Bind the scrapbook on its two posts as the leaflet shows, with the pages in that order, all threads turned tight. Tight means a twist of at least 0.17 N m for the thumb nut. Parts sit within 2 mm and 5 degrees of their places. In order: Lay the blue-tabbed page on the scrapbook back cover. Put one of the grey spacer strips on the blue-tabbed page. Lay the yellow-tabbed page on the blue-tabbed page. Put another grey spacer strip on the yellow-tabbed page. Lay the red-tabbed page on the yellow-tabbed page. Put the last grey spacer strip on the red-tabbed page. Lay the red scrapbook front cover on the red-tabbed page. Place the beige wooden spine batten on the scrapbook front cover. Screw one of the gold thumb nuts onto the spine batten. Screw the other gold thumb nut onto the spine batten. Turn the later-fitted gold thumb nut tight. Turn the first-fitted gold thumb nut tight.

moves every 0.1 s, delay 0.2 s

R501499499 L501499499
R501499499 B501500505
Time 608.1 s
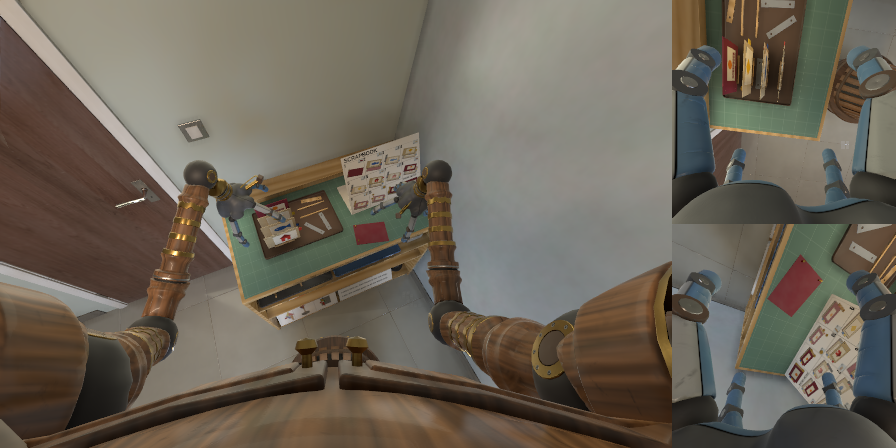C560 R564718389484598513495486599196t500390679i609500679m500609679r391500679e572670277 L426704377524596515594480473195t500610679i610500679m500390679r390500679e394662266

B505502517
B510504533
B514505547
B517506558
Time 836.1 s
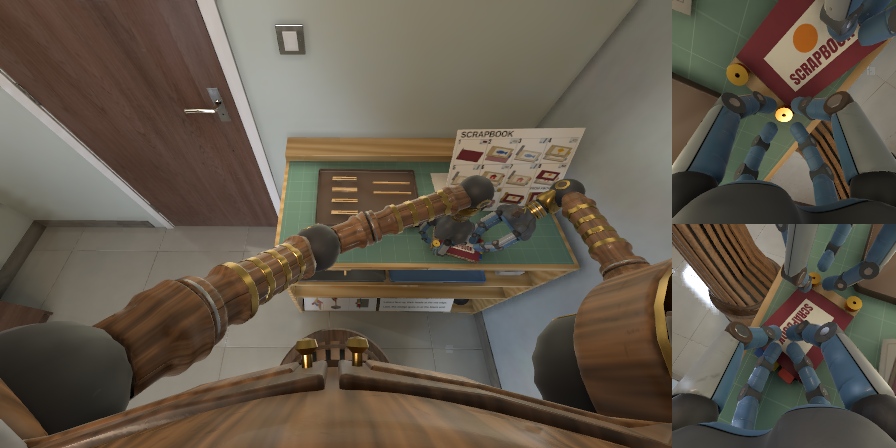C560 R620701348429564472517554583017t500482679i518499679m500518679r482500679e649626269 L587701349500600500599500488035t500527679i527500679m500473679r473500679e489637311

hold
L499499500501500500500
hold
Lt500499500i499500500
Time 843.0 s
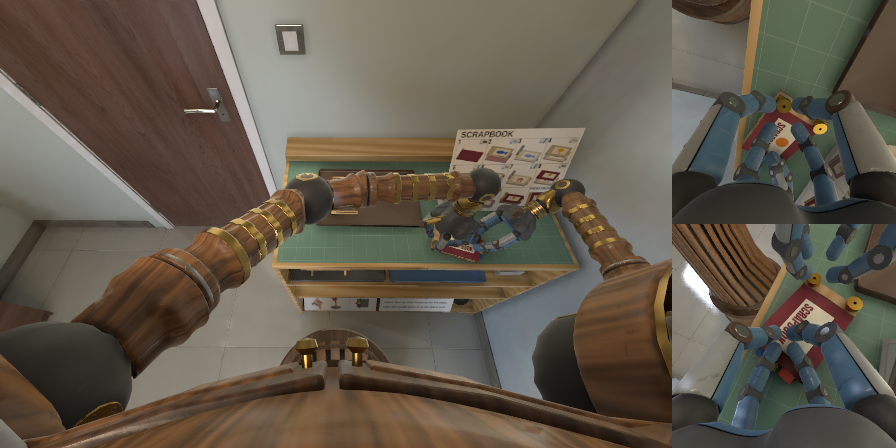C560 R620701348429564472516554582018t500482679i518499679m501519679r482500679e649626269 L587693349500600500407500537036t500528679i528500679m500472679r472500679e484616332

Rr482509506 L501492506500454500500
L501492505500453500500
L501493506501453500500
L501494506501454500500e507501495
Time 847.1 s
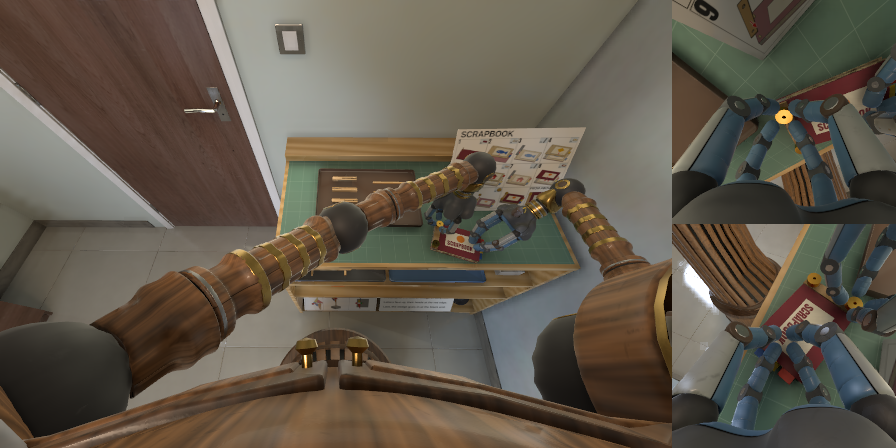C560 R620701348429564472516554582017t500482679i518499679m500518679r482500679e649626269 L593700368500600500600500502022t500521679i520500679m500478679r478500679e502619317

L499500499500541500500t500495497i492500495m500510495r508500496
L499500499500548500500t500486491i478501486m501523486r521499487e500491505
L499500500500549499500t500482489i472501482m501529482r527499482
L499500500500549499500t500489494i480502488m501521488r519498488
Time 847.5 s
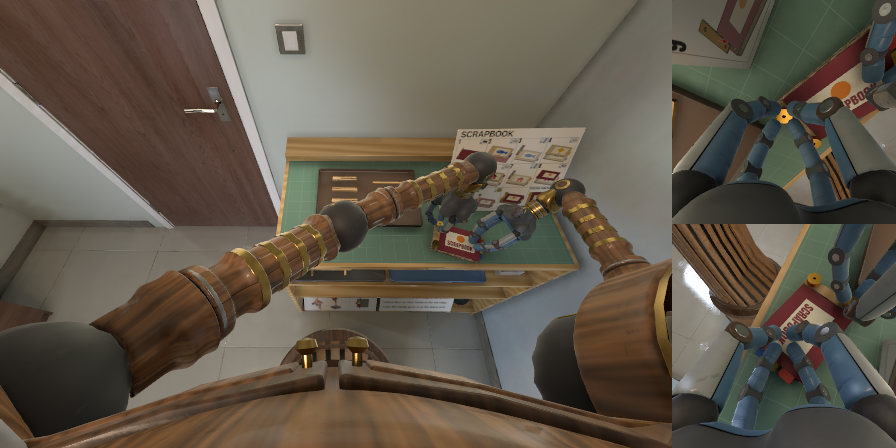C560 R620701348429564472516554582017t500482679i518499679m500518679r482500679e649626269 L593700368500600500590500457017t500518678i518499679m500481679r481501679e502618319

Rm494510504 L499501499500549500500i483500490m500516490r517499490
L499502499500549500500t500492495i482500489m500517489r518499489
L499502499500549500500t500491494i481500488m500518488r519498488
L499502499500549500500t500490494i480500487m500520487r520498487
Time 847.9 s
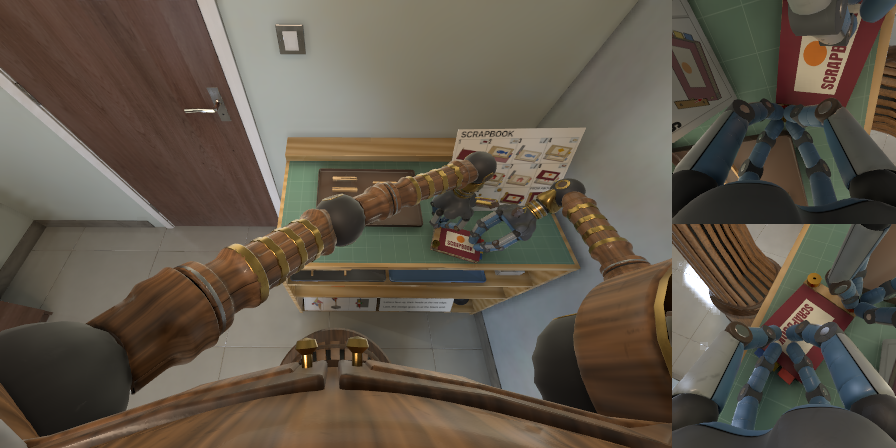C560 R620701348429564472516554582017t500482679i518499679m500518679r482500679e649626269 L594700368500600500536500407007t500513675i514500677m500486677r484502677e501616320

L499502499500548500500t500489493i479500486r521498486e504490504
L499502499500548500500i478500485m500522486r522498485
L498501500500549500500t500488492i477500484m500523484r523498484
L498501500500549500500t500487492i476500484r524498484
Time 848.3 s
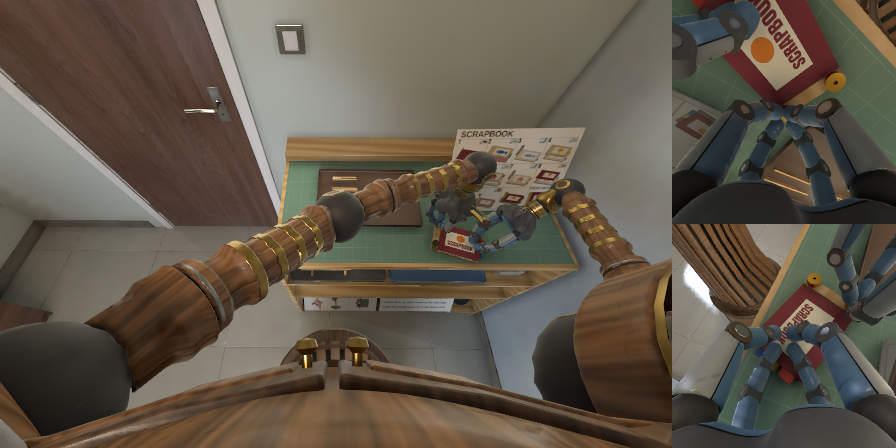C560 R620701348429564472516554583017t500482679i518499679m500518679r482500679e649626270 L594700368500600500463500407007t500513675i514500677m500486677r484502677e501614323

L498501500500549500500t500486491i475500483m500524483r525498483
L498501500500549500500i474500482m500525482r526498482
L498501500500549500500t500485490i473500481m500526481r527498481
Rm494510503 L499501500500549500500t500484490i472500480m500527480r528498480
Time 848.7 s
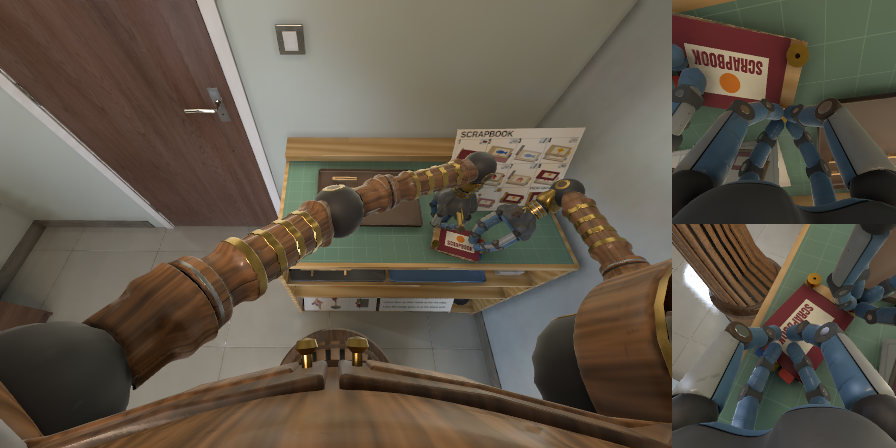C560 R620701348429564472516554583017t500482679i518499679m500518679r482500679e649626270 L593700368500600500409500458006t500513675i514500677m500486677r484502677e500613324

L499501500501548500500t500484489i471500479m500528479r529498479e505492502
L499501500501547500500t500483488i470500478m500529478r530498478
Rr483510506 L499501501500547500500
Rm494509504 L499501501500547500500
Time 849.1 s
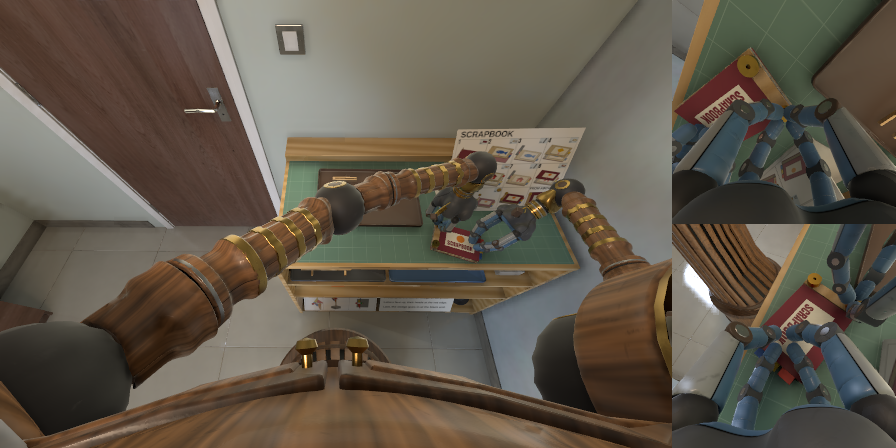C560 R620701348429564472516554583018t500482679i518499679m500519679r482500679e649626270 L593700368500600500405500530006t500513675i514500677m500486677r484502677e500611325

L499501501501547500500
L499501500501546500500
Rm494508504 L499501500500546500500e503494501
L499501501500547499500
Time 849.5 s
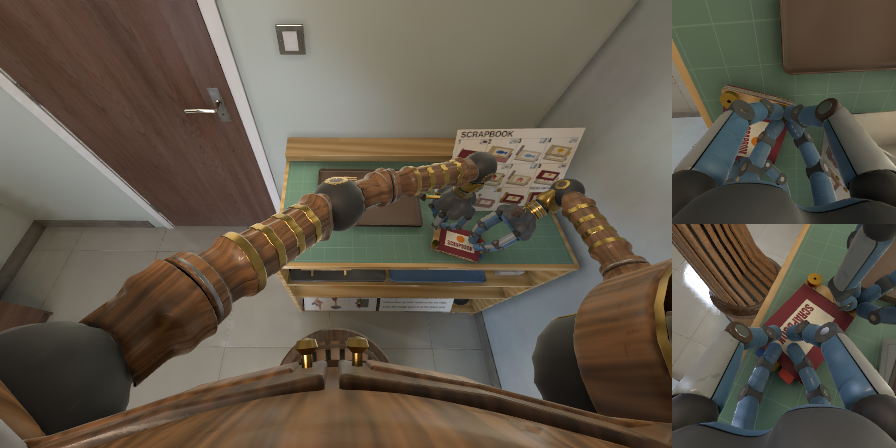C560 R620701348429564472516554583018t500482679i518499679m500519679r482500679e649626270 L593700368499600500449500586006t500513675i514500677m500486677r484502677e500610326

L500501500500547499500
L500501500501546500500
L500501500501546500500
L500501500500547499500e504494500
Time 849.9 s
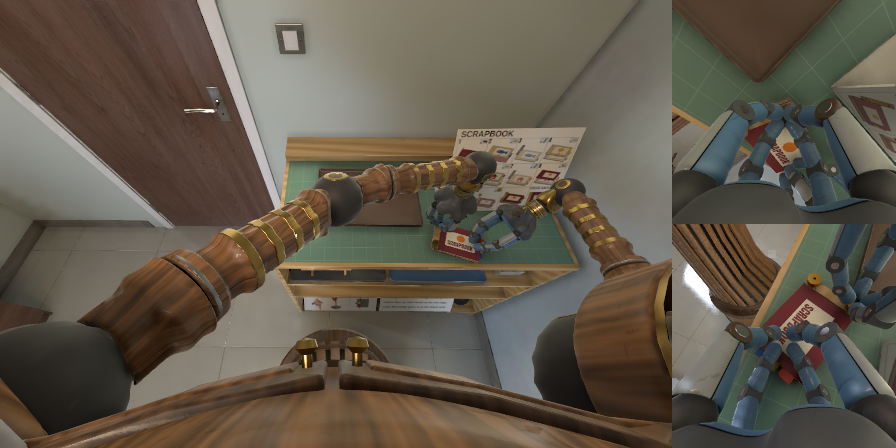C560 R620700348429565472517554582017t500482679i518499679m500519679r482500679e649626269 L593700368500600500517500598006t500512675i514500677m500486677r484502677e500608327

L500501500500547499500
Rm494508504 L500501499501537500500
Rr484510506 L500501499501518500500
L500501499500505499500
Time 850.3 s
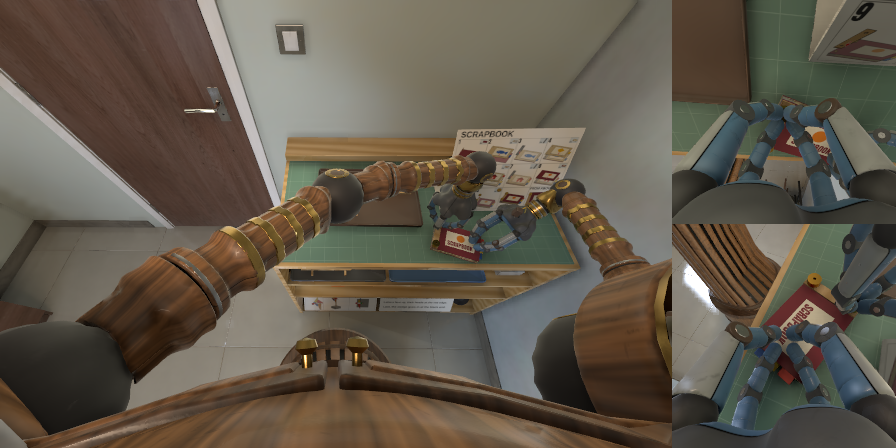C560 R620701348429564472517554583017t500482679i518499679m500518679r482500679e649626269 L593700368500600500577500564006t500512675i514500677m499486677r484502677e500606328

Rr484510506
hold
L500500499t500485490i473500480m501527480r528498480
L500499499t500495496i486500490m501513490r515498490
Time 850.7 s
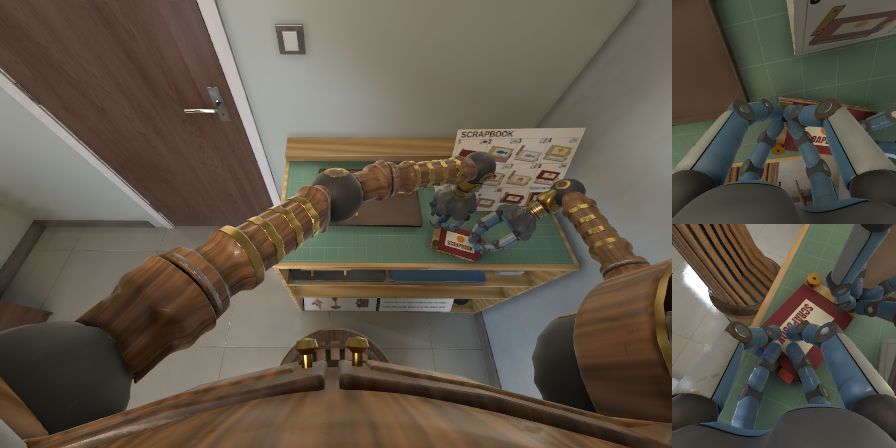C560 R620701348429564472517554583017t500482679i518499679m500518679r481500679e649626269 L593700368500600500583500556006t500513675i514500677m499486677r484502677e499606328

L500498499500490500500t500508501i505500499m501495499r497498498
L500498499500471500500t500514503i513500502m501487502r489498501
Rm494509503 L500497499501457500500t500515504i514500503m500486503r487499502
L499499498501453500500t500508503r491500503e505501497
L499500498500453500500t500502501i503500501m500496501
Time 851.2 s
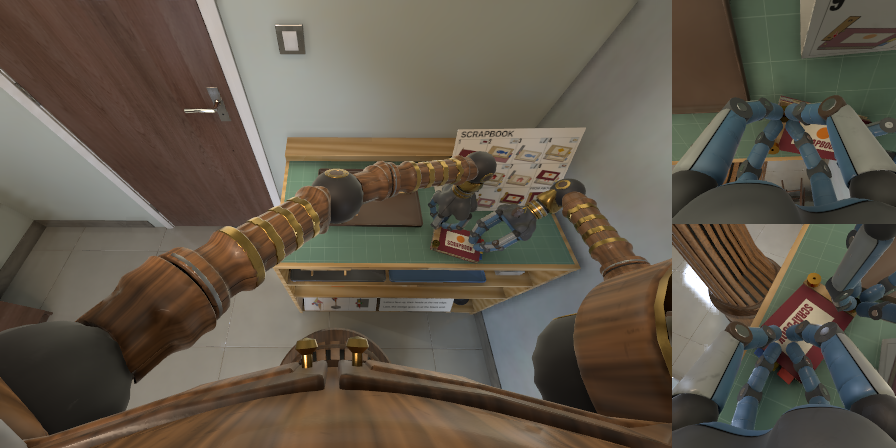C560 R620701348429564472517554583017t500482679i518499679m500518679r482500679e649626269 L593700368500600500563500578024t500523677i521500677m500479677r479500677e499607327

L499499500500452500500m500500501
L499500499500452500500m500501500
L499500499500453500500
L499499499500453500500e506499496
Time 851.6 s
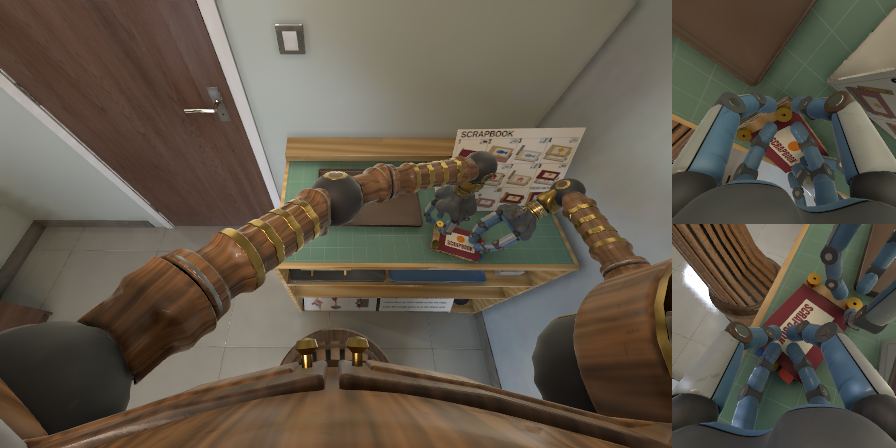C560 R620701348429564472517554583017t500482679i518499679m500518679r482500679e649626269 L593700368500600500495500600035t500527679i527500679m500473679r473500679e499609326

L499499499500452500500
L499499499500452500500
L498500498500453500500
L499500499500453500500
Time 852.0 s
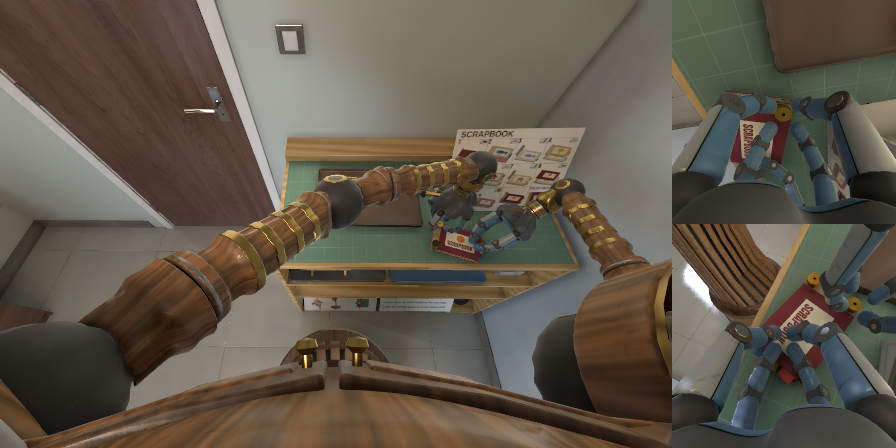C560 R620701348429564472516554583017t500482679i518499679m500518679r482500679e649626269 L593700368500600500429500571034t500527679i527500679m500473679r473500679e500610325

L499499499500452500500
L499499499500452500500e506499497
Rr484511505 L499500499500453500500
L499499499500453500500
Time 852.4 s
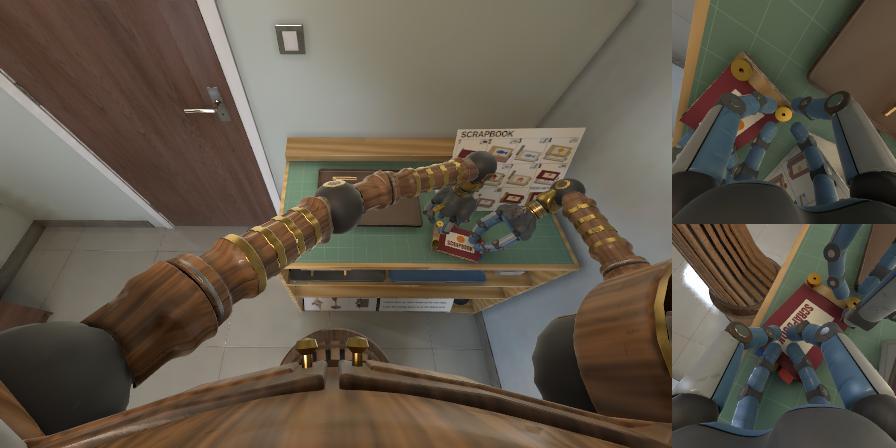C560 R620701348429564472516554583017t500482679i518499679m500518679r482500679e649626269 L593700368500600500400500505034t500527679i527500679m500473679r473500679e500612324

L499500498500453500500
L499499499500453500500
Rm495508504 L499499499500453500500
Rr485511506 L499499499500452500500e505499497
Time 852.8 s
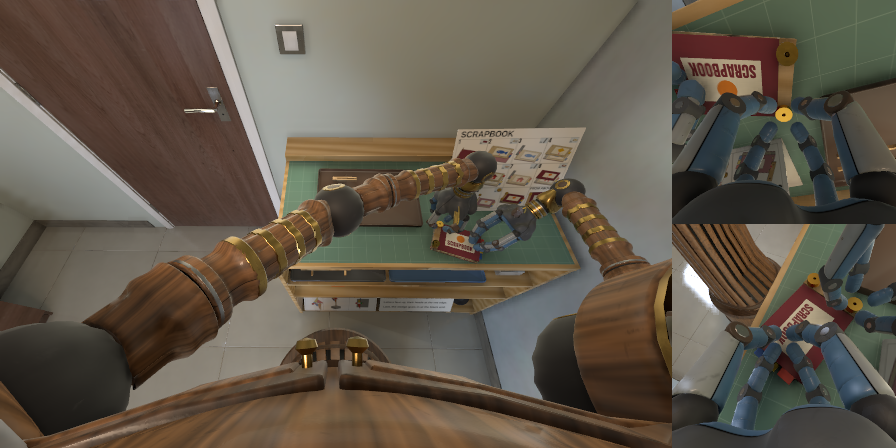C560 R620701348429564472517554583017t500482679i518499679m500518679r482500679e649626269 L593700368500600500422500438034t500527679i527500679m500473679r473500679e500614322

L499500499500452500500
L499499500500453500500
L498500498500453500500
L499499498501453500500
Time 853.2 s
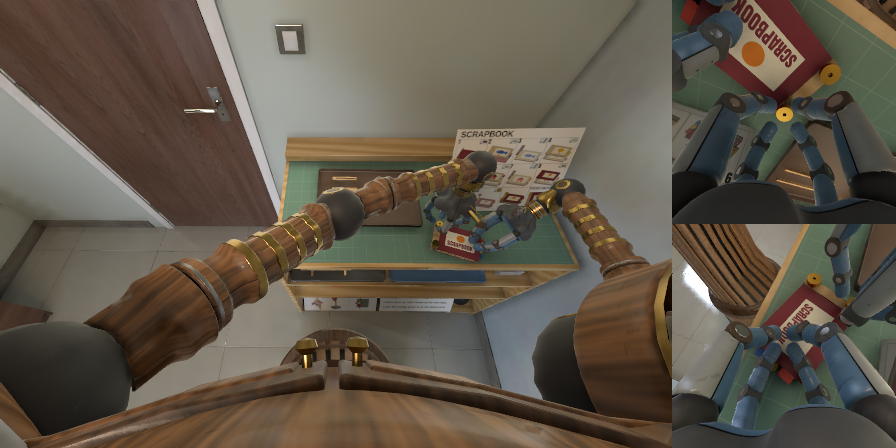C560 R620701348429564472517554583017t500482679i518499679m500518679r482500679e649626269 L593700368500600499484499401034t500527679i527500679m500473679r473500679e501615321

L499499499501453500500
L499499499500452500500e506498497
L499500499500452500500
L499499500500453500500
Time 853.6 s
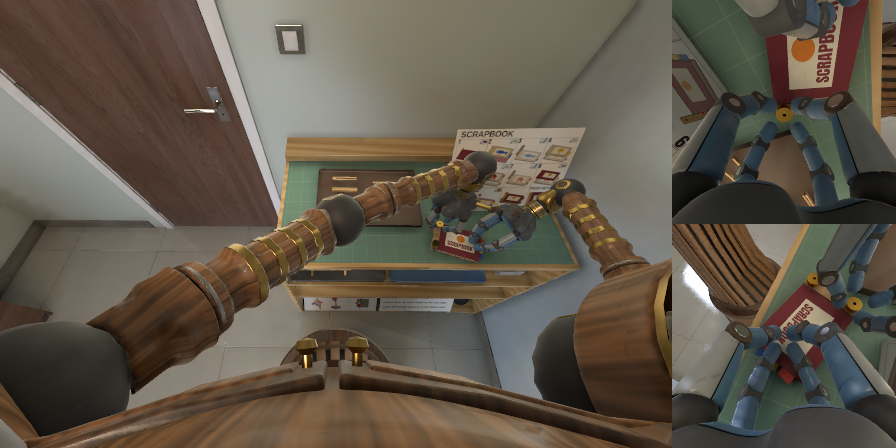C560 R620701348429564472517554583017t500482679i518499679m500518679r482500679e649626269 L593700368500600500554500416034t500527679i527500679m500473679r473500679e501617320

Rm495509503 L499500499500453500500
L499499499501452500500
L499501498501452500500
L499502498500462500500e505498497
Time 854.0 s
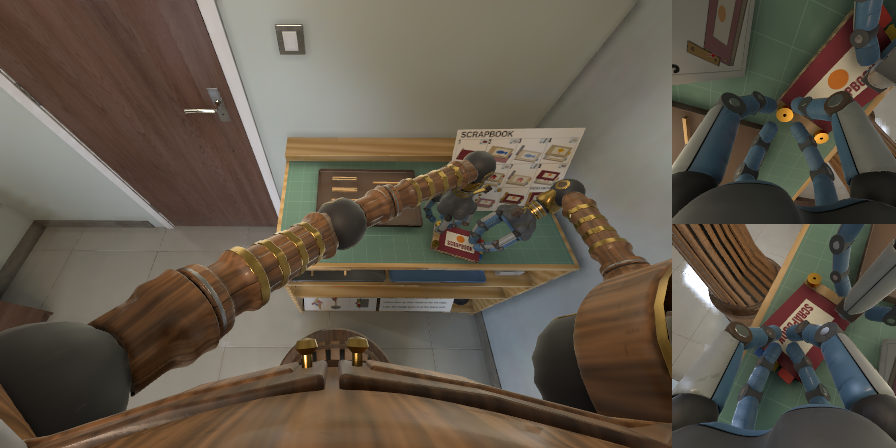C560 R620701348429564472517554583017t500482679i518499679m500518679r482500679e649626269 L593700368500600500596500473034t500527679i527500679m500473679r473500679e502619317

Rm494508503 L499501499500481500500
Rr484511505
hold
hold
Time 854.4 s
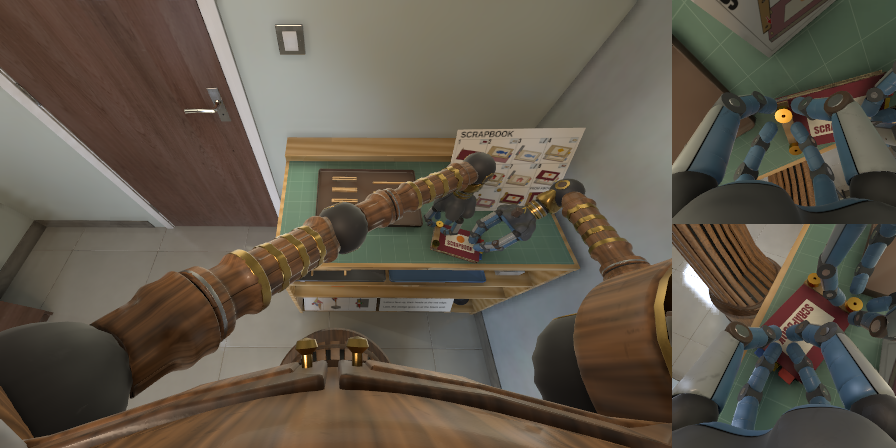C560 R620701348429564472517554582017t500482679i518499679m500518679r482500679e649626269 L593701368500600500598500518034t500527679i527500679m500473679r473500679e502620317

hold
Rm494508504
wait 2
L499499498500501500500t500495500i495500500m500505500r505500500
L499499498500502500500
L498499499500502500500t500495500i495500500m500505500r505500500
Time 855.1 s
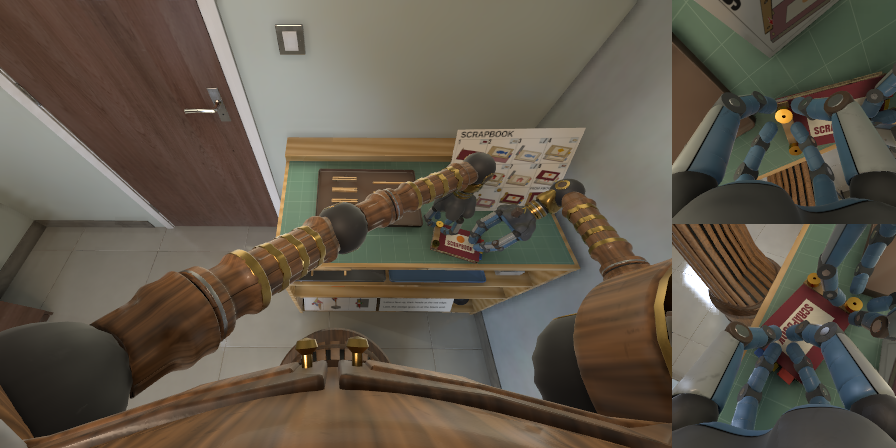C560 R620701348429564472517554583017t500482679i518499679m500518679r482500679e649626269 L593701368500600500599500517034t500527679i527500679m500473679r473500679e502620317

Rr485512506 L498499500500503500500t500495500i495500500m500505500r505500500
L499499499500505500500t500495500i495500500m500505500r505500500
L499499499500510500500t500495500i494500500m500505500r505500500
L499500499500525500500t500500499i499500500m500501500r505500500
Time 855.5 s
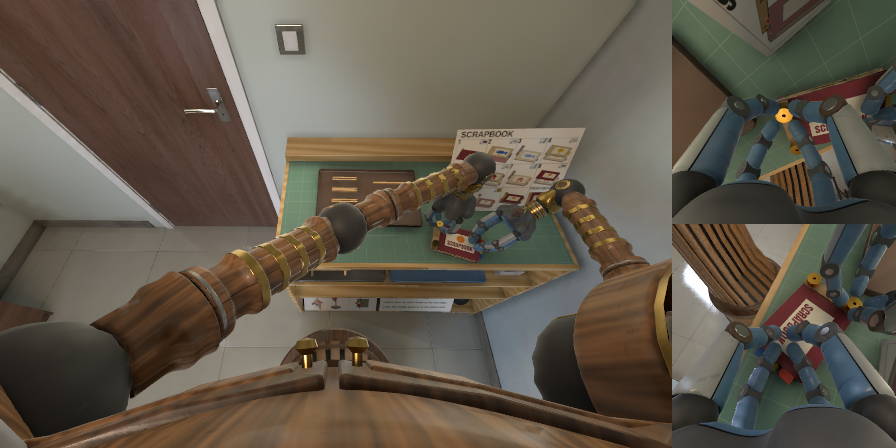C560 R620701348429564472517554583017t500482679i518499679m500518679r482500679e649626269 L593700368500600500599500513021t500520679i520500679m500480679r479500679e502620317

L499500499500540500500t500496498i494500497m500506497r505500498
L499500499500547500500t500493497i491501495m500510495r508499495
L499500499500548500500i490502495m500509495
L499501499500547500500i492502496m501507497
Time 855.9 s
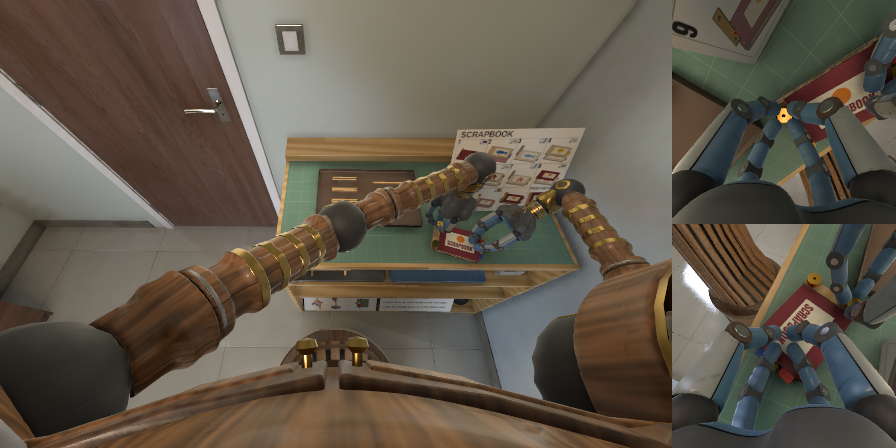C560 R620701348429564472517554583017t500482679i518499679m500518679r482500679e649626269 L593700368500600500595500468016t500518679i519499679m500482679r482501679e502619318

L499502499500547500500t500497498i494501497m500505497r505499497e502492505
L499502499500547500500t500497498i493501497m500506497r507499497
L499502499499547500500t500497498i492501496m500508496r508499496
L499502498499548500500t500497498i491500495r509499495
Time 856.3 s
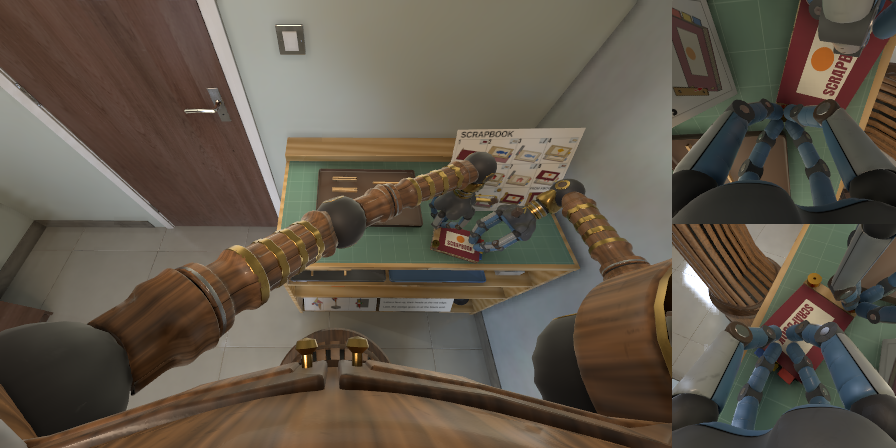C560 R620701348429565472517554583017t500482679i518499679m500518679r482500679e649626269 L593700368500600501550500413006t500512676i514500677m500486677r485501677e501616320

L499502498500548500500t500496498i490500495m500509495r510499495
L499502498500547500500t500495497i489500494m500510494r511499494
Rr484512505 L499502498500547500500t500494497i487500493m500512493r513499493e504492503
L498502498499547500500t500493496i486500492r514499492
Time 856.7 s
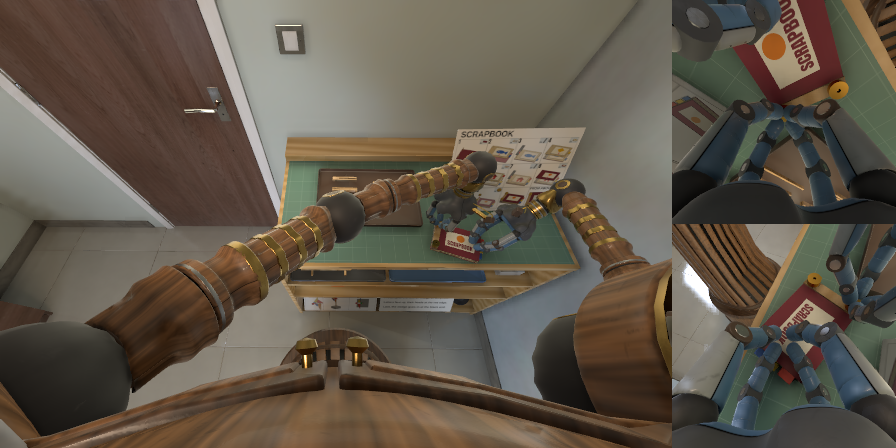C560 R620701348429564472517554582017t500482679i518499679m500518679r482500679e649626269 L593700368500600500479500402006t500512676i514500677m500486677r485501677e501615322

L498502499499547500500m501514492r515499492
L498502499500548500500t500492495i484500490m500515491r516499491
L498502499500548500500t500491495i483500490m500516490r517499490
L498502499500547500500t500490494i482500489m500517489r518499489
